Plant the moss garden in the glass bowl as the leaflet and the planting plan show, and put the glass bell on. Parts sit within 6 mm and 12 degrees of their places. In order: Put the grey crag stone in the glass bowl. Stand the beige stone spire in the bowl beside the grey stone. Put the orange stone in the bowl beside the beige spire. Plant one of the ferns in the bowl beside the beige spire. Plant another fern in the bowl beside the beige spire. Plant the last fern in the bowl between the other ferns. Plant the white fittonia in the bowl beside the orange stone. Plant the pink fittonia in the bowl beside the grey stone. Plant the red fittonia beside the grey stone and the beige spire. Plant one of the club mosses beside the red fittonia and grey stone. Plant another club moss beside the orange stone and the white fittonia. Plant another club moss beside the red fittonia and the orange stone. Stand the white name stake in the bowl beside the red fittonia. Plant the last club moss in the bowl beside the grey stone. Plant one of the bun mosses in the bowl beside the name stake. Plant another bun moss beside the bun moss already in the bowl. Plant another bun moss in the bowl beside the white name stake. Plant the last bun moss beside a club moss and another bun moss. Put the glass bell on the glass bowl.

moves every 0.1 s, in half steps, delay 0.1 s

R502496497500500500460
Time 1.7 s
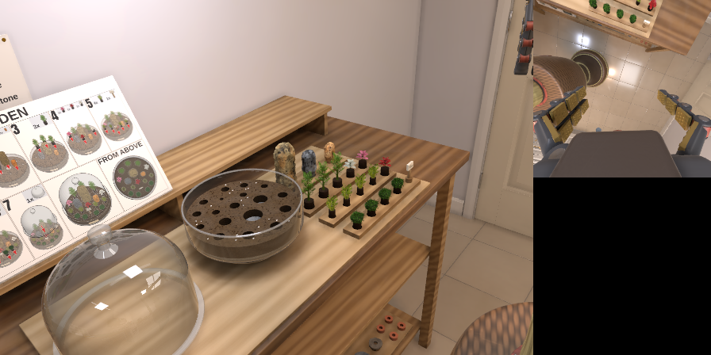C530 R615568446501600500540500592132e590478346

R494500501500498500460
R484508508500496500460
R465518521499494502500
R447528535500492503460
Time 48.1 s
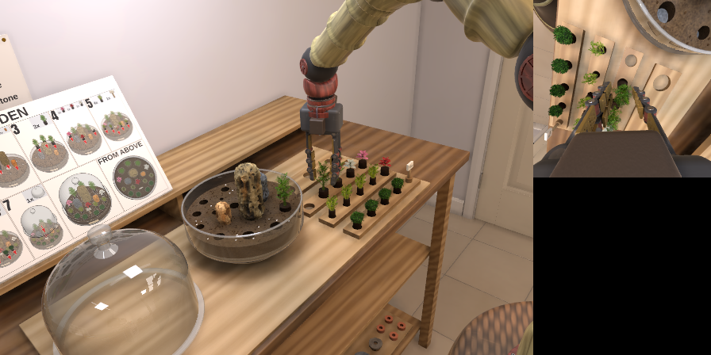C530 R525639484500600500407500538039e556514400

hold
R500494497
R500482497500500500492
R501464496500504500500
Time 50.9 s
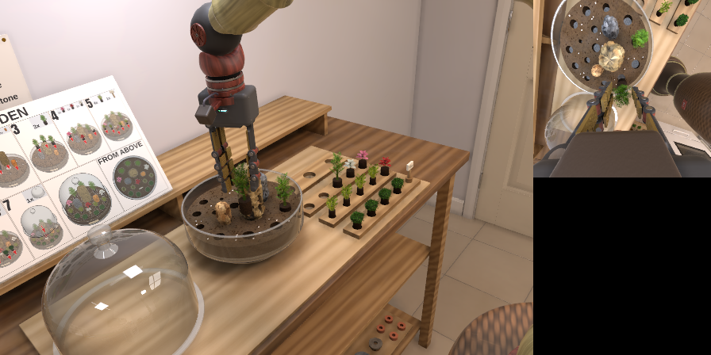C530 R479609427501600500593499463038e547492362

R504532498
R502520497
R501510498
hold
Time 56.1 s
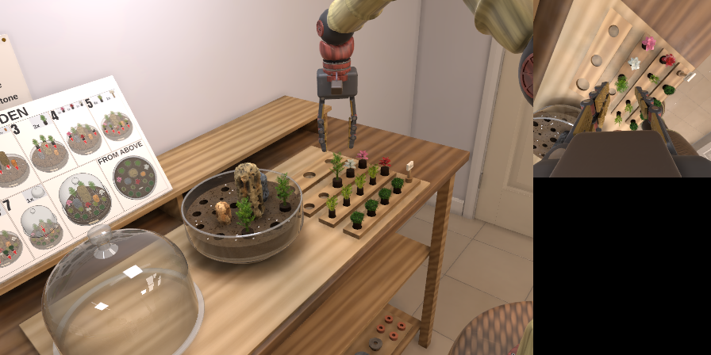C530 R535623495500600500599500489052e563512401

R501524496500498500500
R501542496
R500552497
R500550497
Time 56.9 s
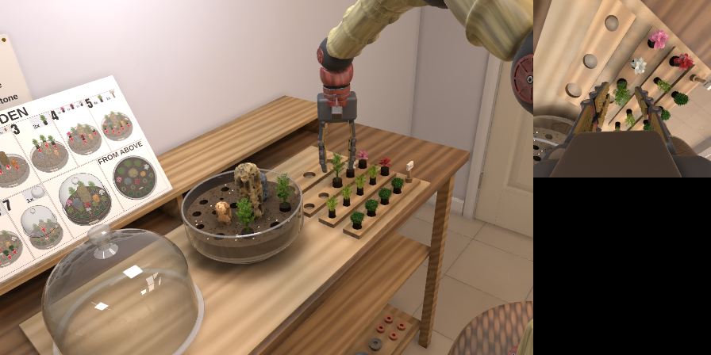C530 R535639495500600500599500489052e561518406

hold
hold
hold
hold
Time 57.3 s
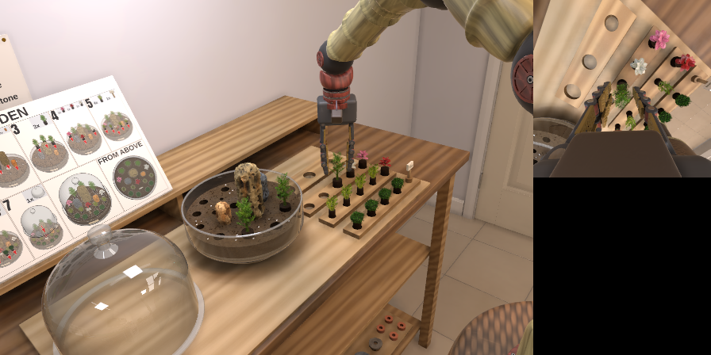C530 R535639495500600500599500490038e561518406

hold
R502496497
R502494497
R502482497
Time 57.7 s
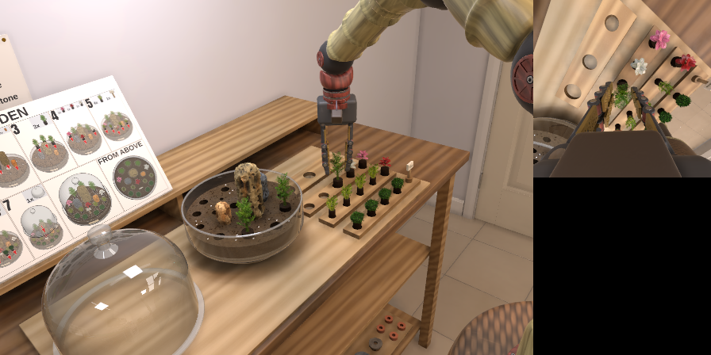C530 R535639495500600500599500490037e561518406

R501466496500498500500
R499440492498484499500
R493420482498466499500
R481408469500446500500
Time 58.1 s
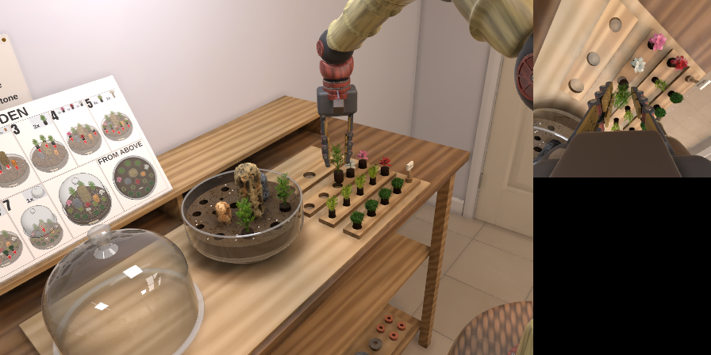C530 R534629493500600500600500502036e562513402

R471412451500430500500
R464418444500420500500
R461426439500416500500
R458434436498414499500
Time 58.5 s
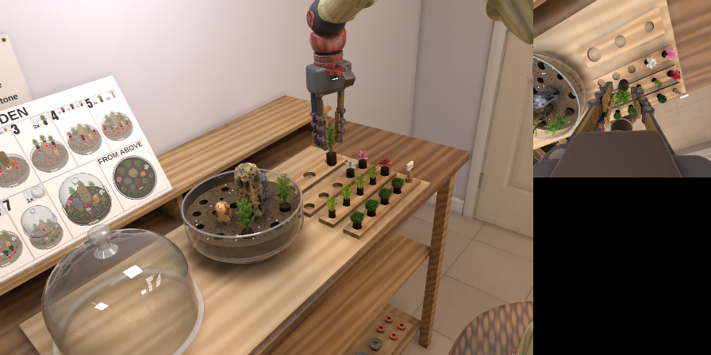C530 R527612483500600501584499554036e561503390

R457438433498414499500
R456444432497412500500
R457448431499412502500
R455454430499412502500
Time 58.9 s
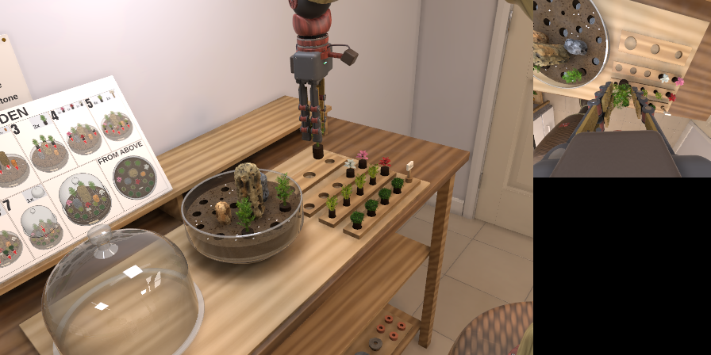C530 R518601469500600501535499594036e560495379

R455456427499410502500
R455464427498410499500
R455468430498408499500
R455476430499408502500
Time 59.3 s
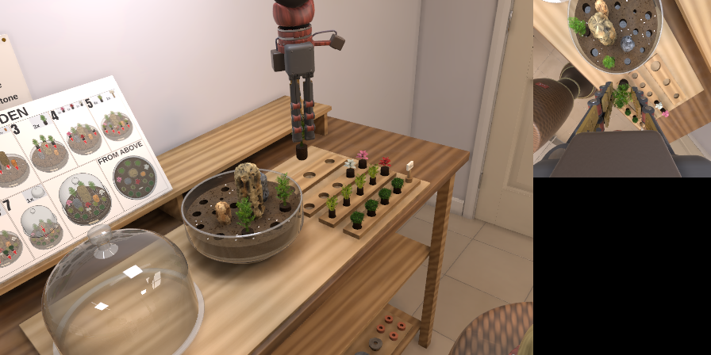C530 R508593454501600501470500595036e559490368

R455484430499408502500
R455494430499408502500
R458506432499408502500
R462526440499412502500
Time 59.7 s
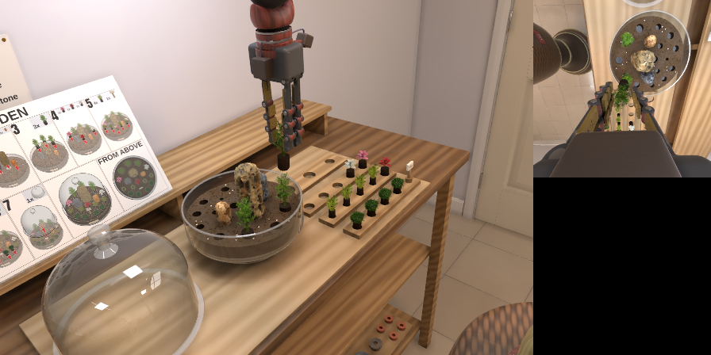C530 R498592440500600501417500555036e558488361

R469546447498422499500
R481562466500442500500
R490570480499462502500
R499562492499480502500
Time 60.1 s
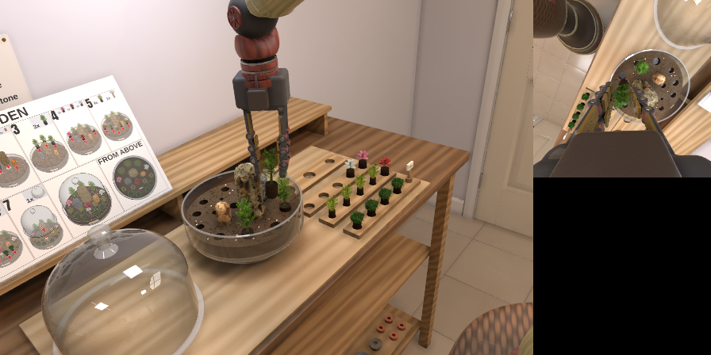C530 R493605433501600500401501514036e554490361

R502546497
R504532498
R501520498
R501508498
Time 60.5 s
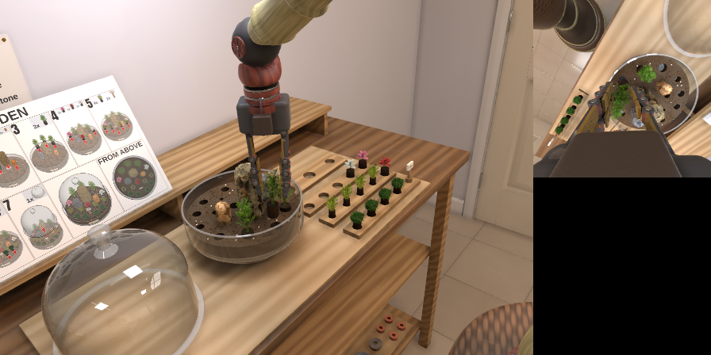C530 R493614433500600500401500511036e553492363

hold
hold
hold
R504508498
R507520498
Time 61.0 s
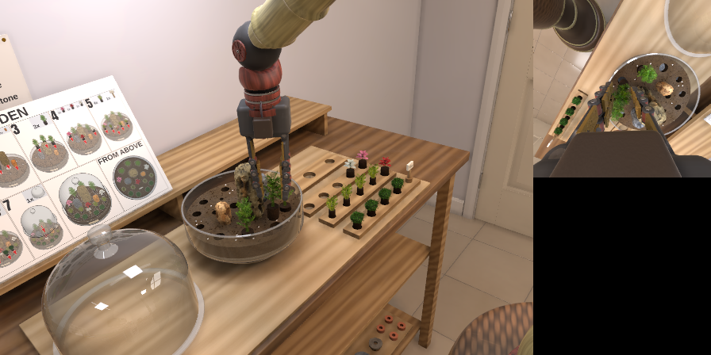C530 R493615433500600500401500511036e552492364

R507528498
R504526498
R502522497502500501500
R502516497
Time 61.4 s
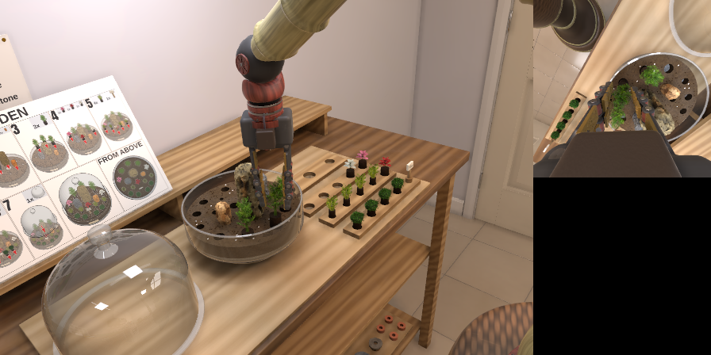C530 R494621433500600500401500511036e551494365

R500512497
R500508497500500500510
R500504497500500500506
hold
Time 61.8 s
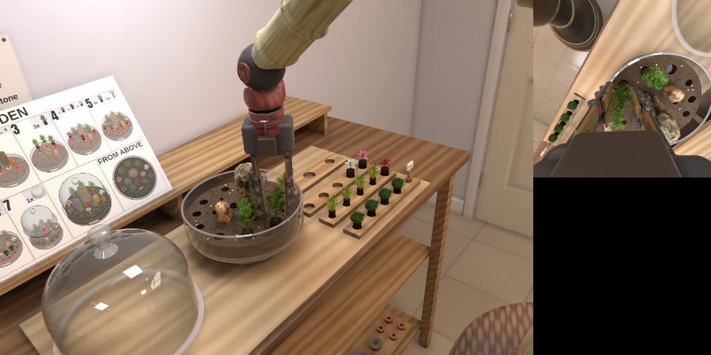C530 R494624433500600500401500511036e550495366

hold
hold
hold
hold
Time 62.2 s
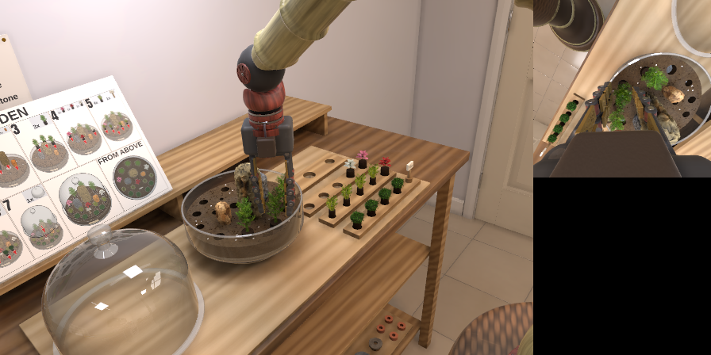C530 R494624433500600500401500511042e550495366

hold
R501484498
R501466498
R501438498
R502418497
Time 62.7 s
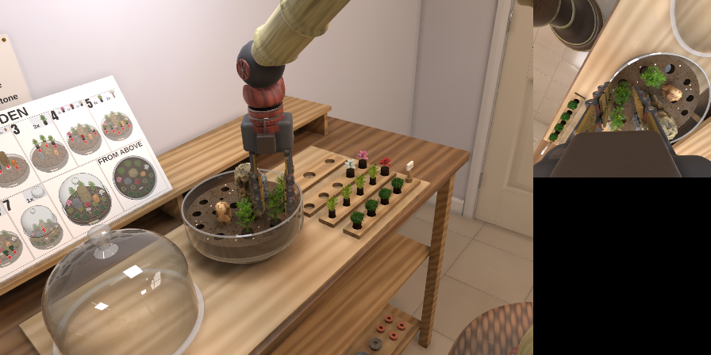C530 R494619433500600500401500511042e552493364

R502410497
R504420501498502499500
R514440518500506500500
R527464537500508500505
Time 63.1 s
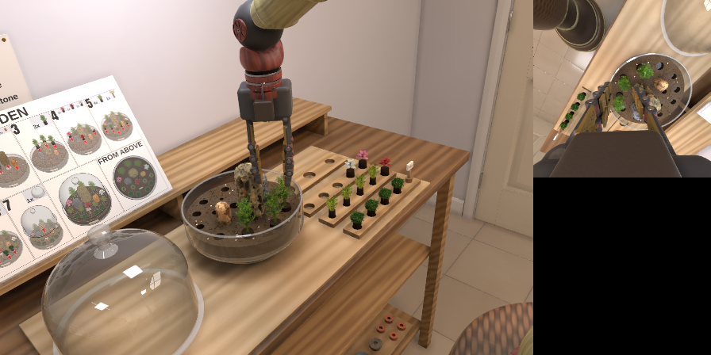C530 R494602433500600500401500512042e556489360

R545490560498512499500
R558508580498514499500
R565522590500516500500
R568528593502516501500
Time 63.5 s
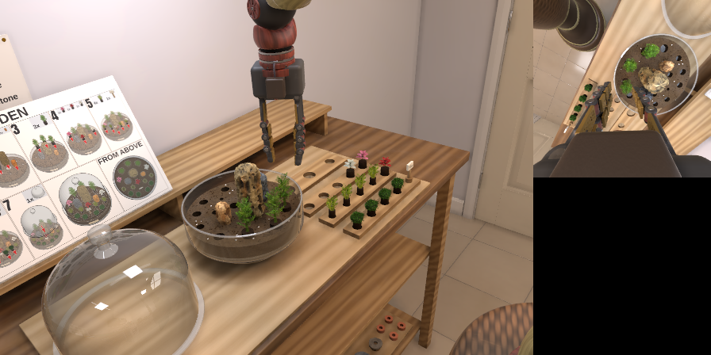C530 R504602447500600499402500521047e558491368

R568534590503516500500
R566538589503514500500
R563542586501514498500
R563544586501514498500
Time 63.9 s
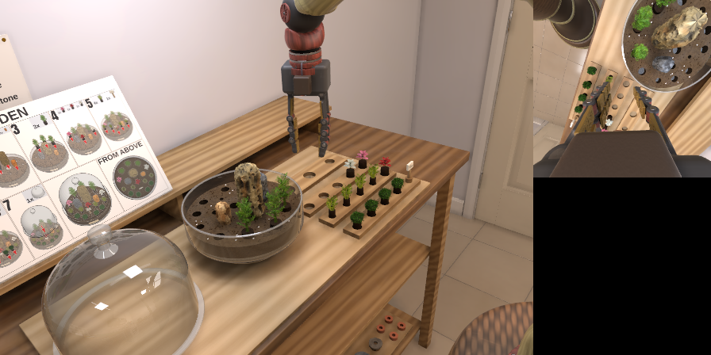C530 R518610467499600499405500531047e559498382

R563546586503514500500
R564548585503514500500
R564550585503516500500
R561552582503516500500
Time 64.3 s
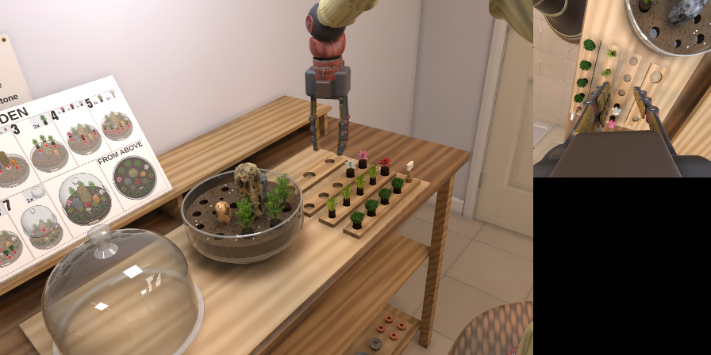C530 R530619483500600499408500540047e561505393

R554550575503514500500
R547546564503512500500
R536536546504508498500
R525526531504506498500
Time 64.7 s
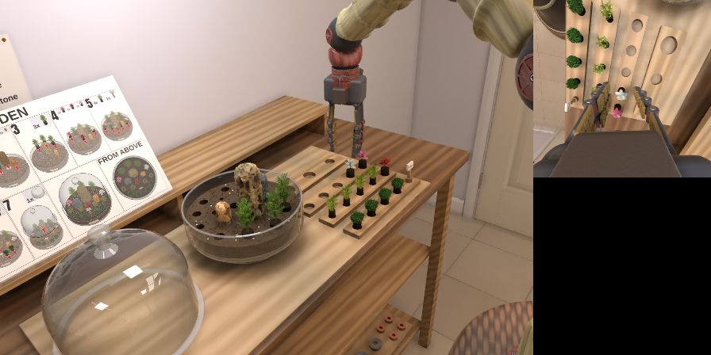C530 R543631501499600499414500550047e565519409

R515518516503506500500
R508512509
R503506502
hold
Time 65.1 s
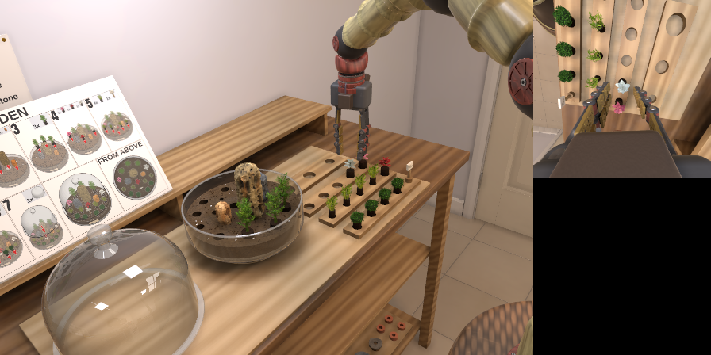C530 R546635505500600499415500553047e566522411

hold
hold
R502508497
R502522497500502500500
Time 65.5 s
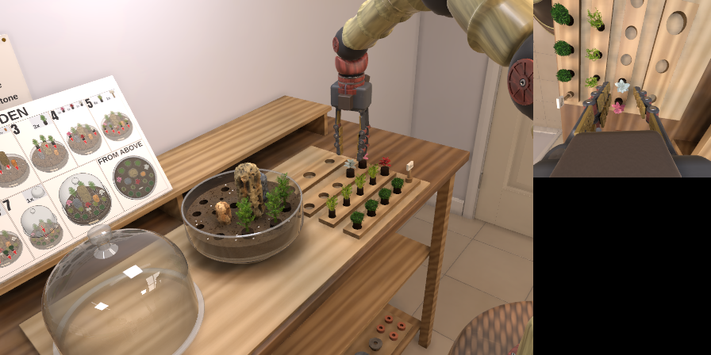C530 R546636505500600500415500553047e566522411

R501532496
R500530497
R500524497
R501516498503500500480
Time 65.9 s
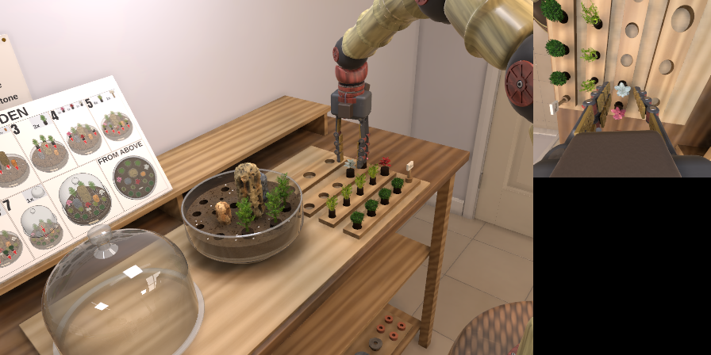C530 R546643505500600499416500554047e565526413

R502508497
hold
hold
hold
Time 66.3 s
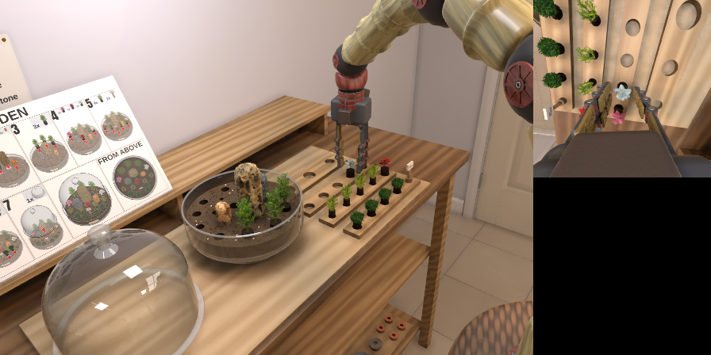C530 R546645505500600500416500554038e565526413

hold
hold
hold
R500494497
R500482497
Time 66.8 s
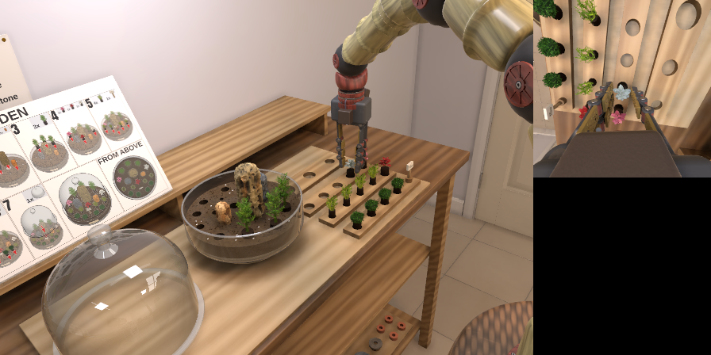C530 R546645505500600500416500554035e565526413

R501464496500502500500
R496438489500514500500
R484418481500530500500
R468408466500548500500
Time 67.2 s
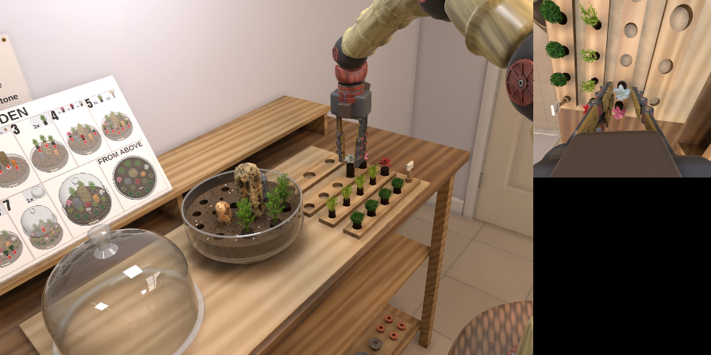C530 R545636504500600501420500559035e565520409

R456408452497560500500
R444414444497566500500
R440420440498568499500
R438426436498568499500
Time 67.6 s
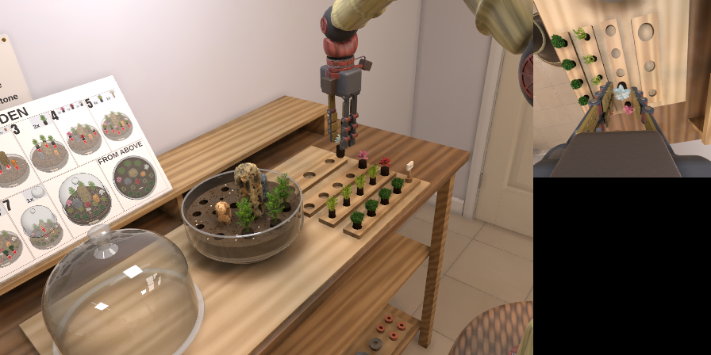C530 R536620496500600501447499585035e563511401

R436430432497568500500
R434434431499570502500
R432438430499572502500
R431442429497572500500
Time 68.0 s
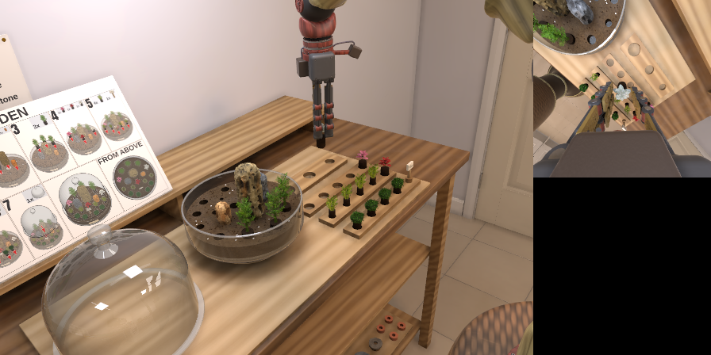C530 R520604481500600501502499600035e558500386

R428446429497572500500
R426450428497574500500
R426454425499574502500
R426458425499574502500
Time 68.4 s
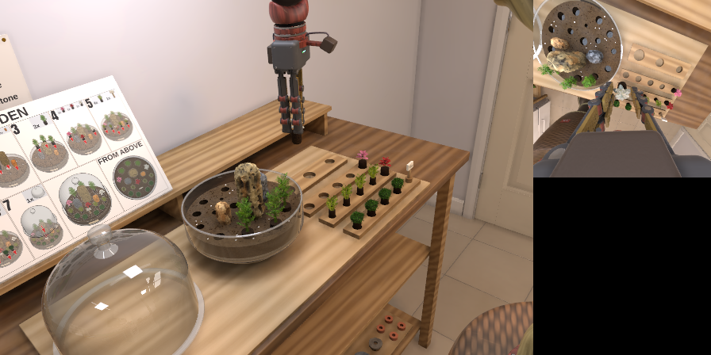C530 R505594467500600501553499585035e555495377

R426464425500576500500
R424472424497578500500
R423480423497578500500
R424490424499578502500
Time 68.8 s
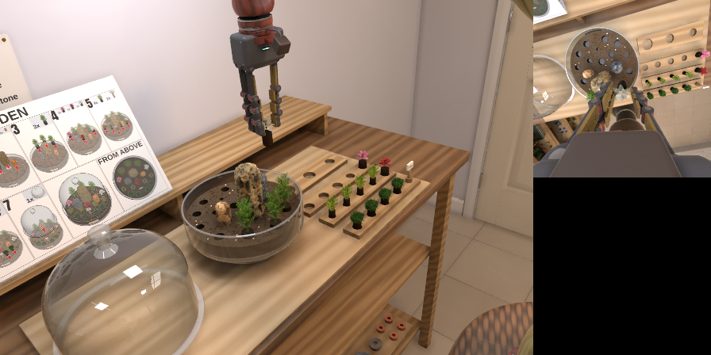C530 R489587451500600500590499544035e550492369

R426500425499580502500
R429518428499580502500
R432538430500578500500
R442566440500570500500
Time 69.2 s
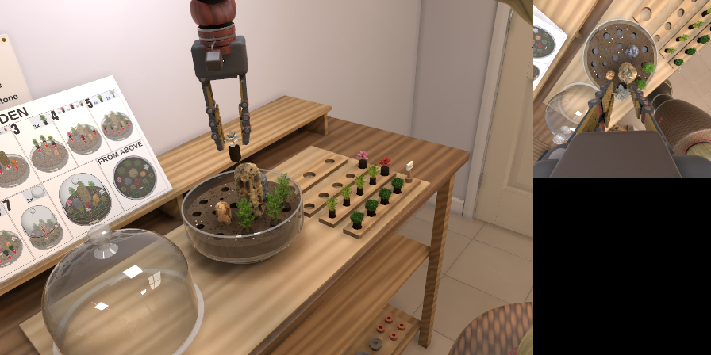C530 R473590436500600501599500487035e544493364

R454584454499560502500
R474592471499544502500
R488588486500530503500
R498572493500516503500
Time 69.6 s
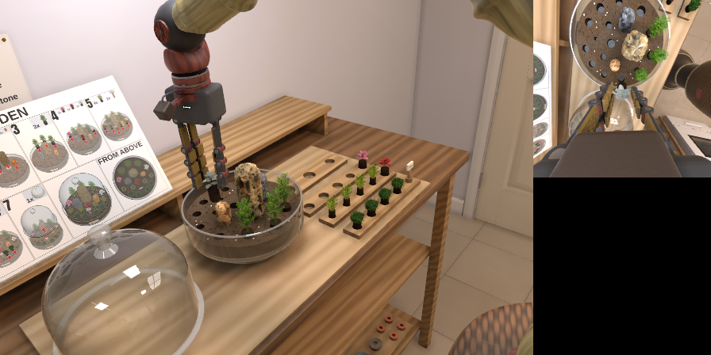C530 R464608428501600500587499451035e537498366

R502552497
R503532500
R503520500
R501508498
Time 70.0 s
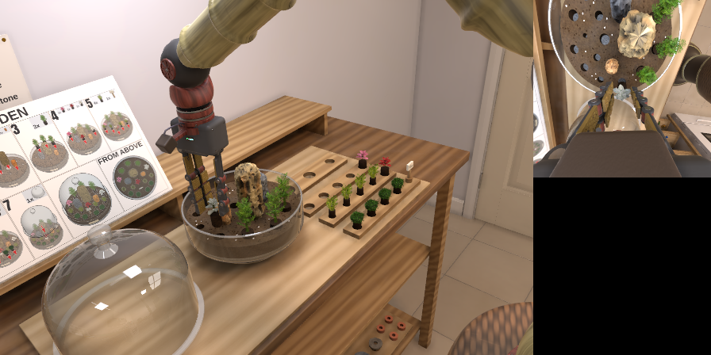C530 R463618428500600500585500447035e535501367

hold
hold
hold
R501510498
R501522498
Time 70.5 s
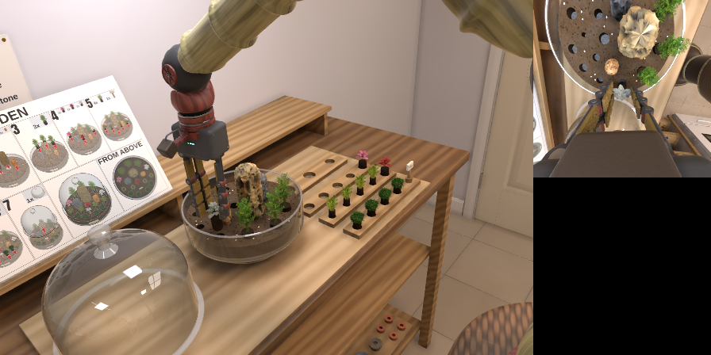C530 R463619428500600500585500447035e535501368

R501528498
R501524498
R504522498
R504516498502500501500
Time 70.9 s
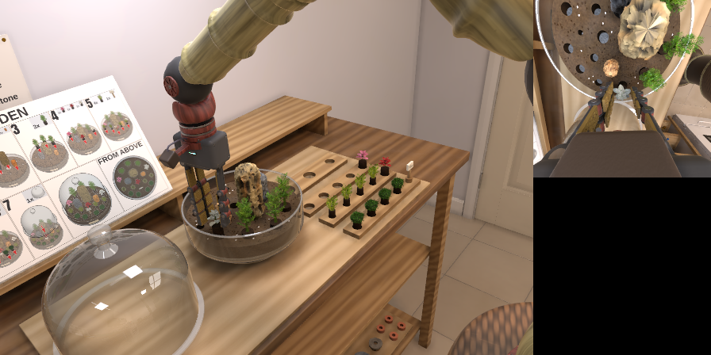C530 R463625428500600500585500447035e533503369

R501512498
R501508498500500500510
R501504498500500500506
hold
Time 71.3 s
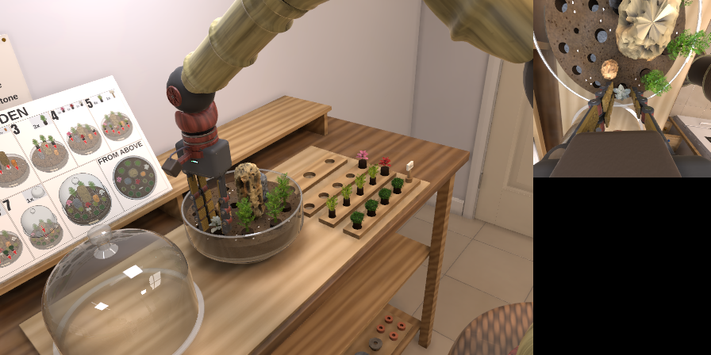C530 R463629428500600500585500447035e532504370

hold
hold
hold
R501498498
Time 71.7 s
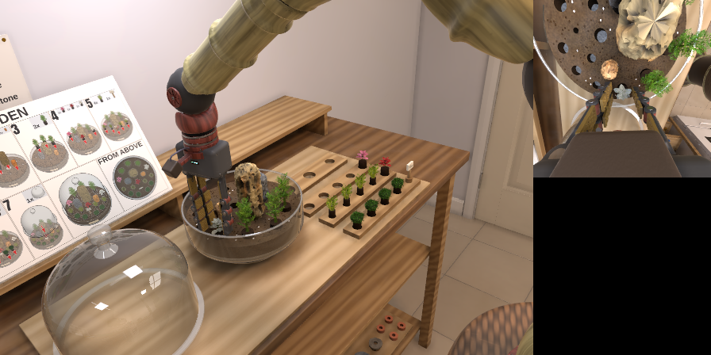C530 R463629428500600500585500447041e533504369

hold
hold
hold
R501482498
R501464498
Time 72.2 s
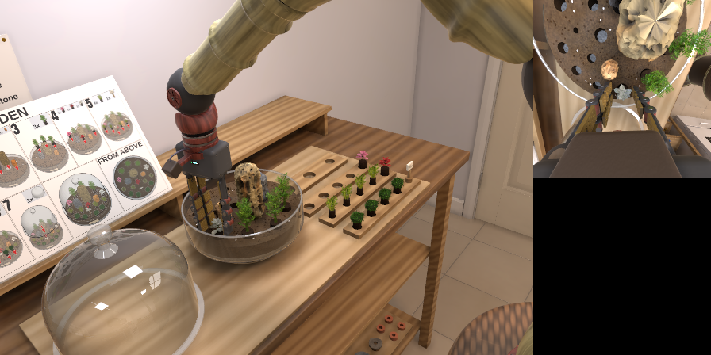C530 R463629428500600500585500447041e533504369

R501438498
R504418498
R504396501500494500500
R509386504500486500500
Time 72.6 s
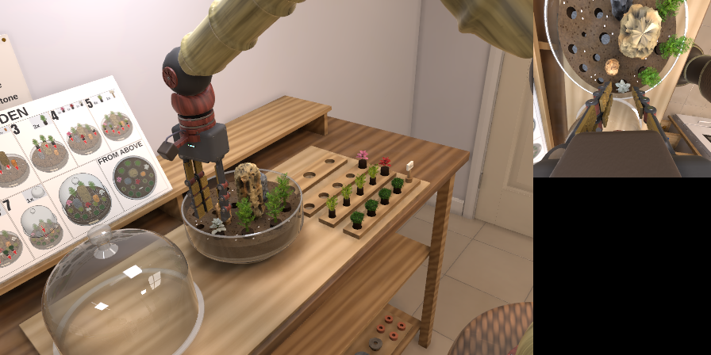C530 R463615428500600501585501447041e537498366

R521388515500474500500
R535400531498462499506
R553422549498450499500
R565444563498440499500
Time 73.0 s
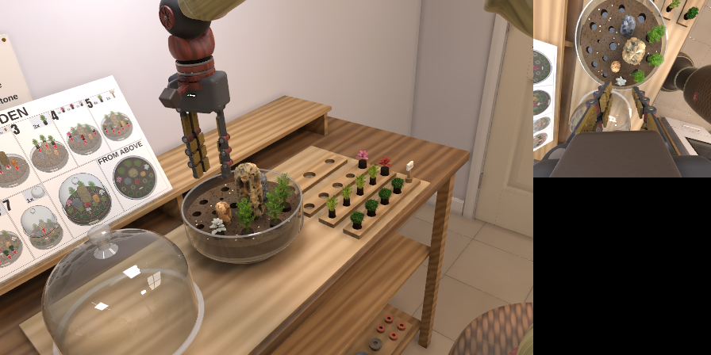C530 R468593432499600500594501467041e544493364

R577468571500436500500
R581486575500434500500
R584502575501434498500
R581514575501436498500
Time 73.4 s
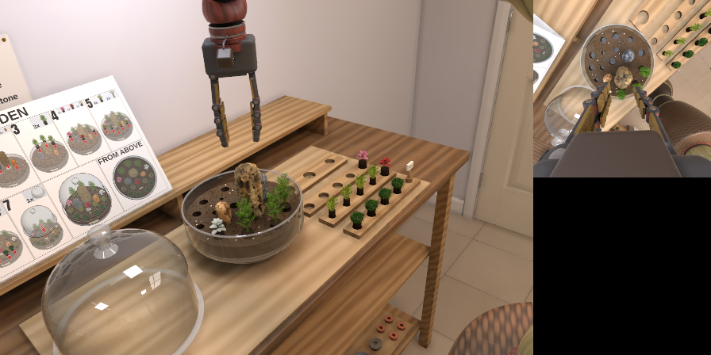C530 R484588448499600499599501513047e550493369

R580522574501436498500
R580526574503436500500
R579532571503438500500
R579534568503440500500
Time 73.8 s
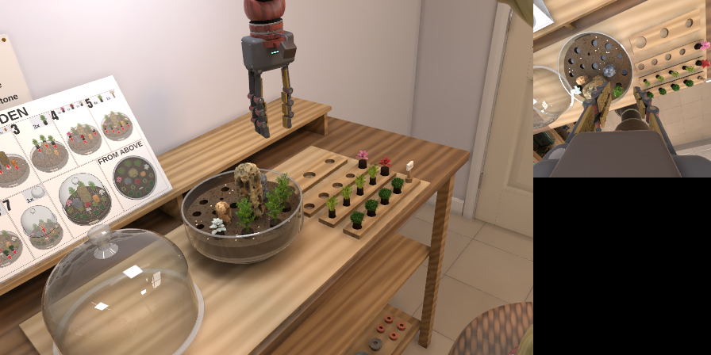C530 R501593464499600499582501557047e555496378

R578538570503440500500
R576542569503440500500
R576544569503442500500
R573546569503442500500
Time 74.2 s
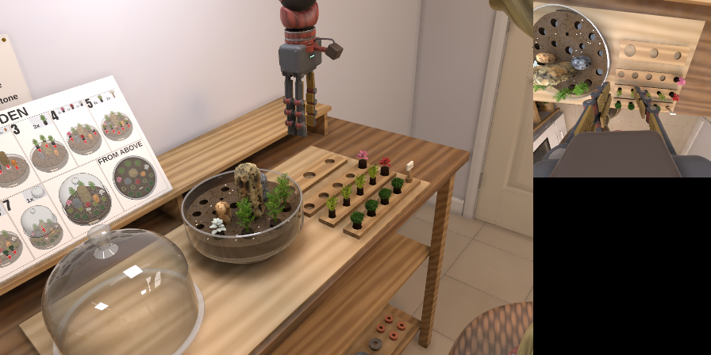C530 R518603479499600499550501586047e559502389

R574548567503442500500
R573550566503442500500
R573552566503442500500
R571554565503442500500
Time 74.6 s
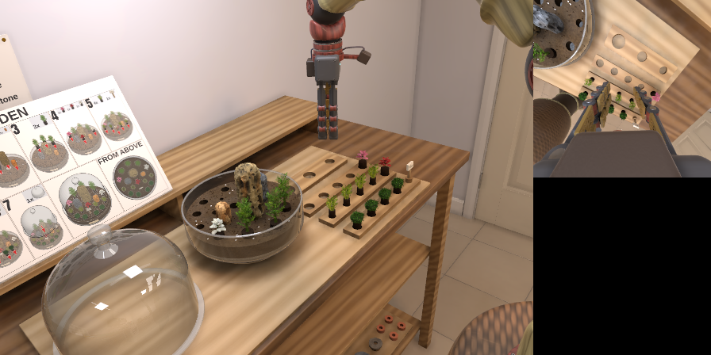C530 R531612492499600499515501599047e562508398

R570556564503440500500
R568556563503440500500
R561554555503446500500
R553548546503452500500
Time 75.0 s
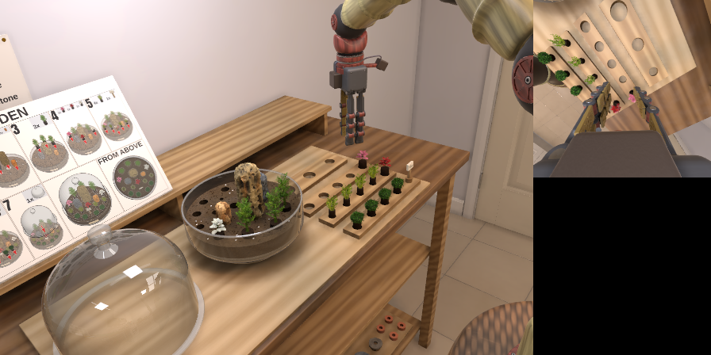C530 R546625507500600499472501596047e567519410

R538536533503460500500
R523526522503470500500
R513516512503478500500
R508510506503484500500
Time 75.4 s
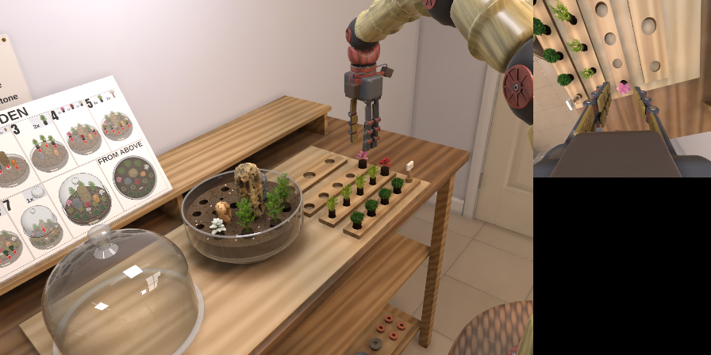C530 R556634515500600499443501582047e571529418

R504504501
R502500497
hold
hold
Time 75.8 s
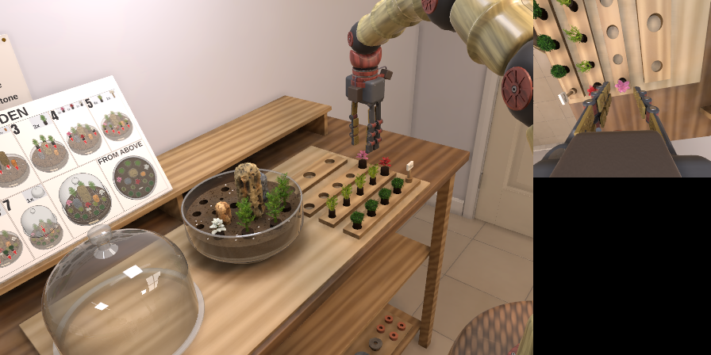C530 R556636516500600500439500579047e571529418

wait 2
R500508497
R500520497500498500500
R500530497
R500530497
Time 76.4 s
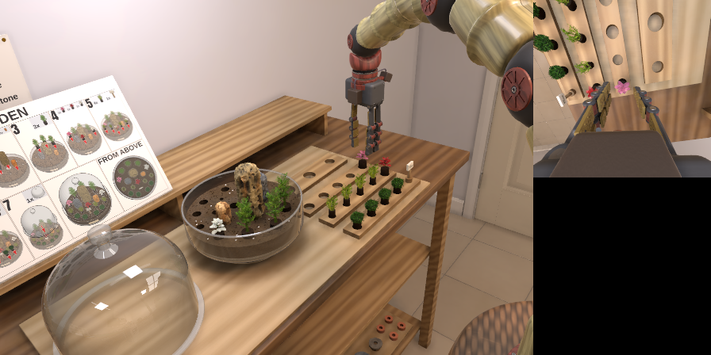C530 R556639516500600500439500579047e570531419

R501526496
R501518496502500501480
R502508497
hold
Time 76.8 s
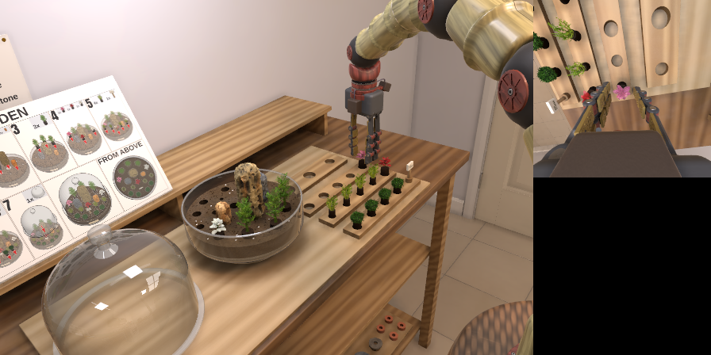C530 R556645516500600500438500579047e570533420

hold
hold
hold
hold
